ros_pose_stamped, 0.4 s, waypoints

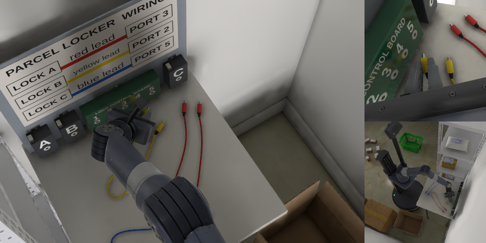R 731 76 901, 53 -46 -71, -66 -75 1, 11. Camera 114 162 2192, 40 -12 -91, -31 -95 -1
pose: {position: {x: 0.7305, y: 0.0765, z: 0.9007}, orientation: {x: 0.867, y: -0.322, z: 0.354, w: 0.136}}
gripper: {position: 0.0111}

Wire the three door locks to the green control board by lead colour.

pose: {position: {x: 0.7194, y: 0.0942, z: 0.9247}, orientation: {x: 0.896, y: -0.237, z: 0.354, w: 0.122}}
gripper: {position: 0.0000}
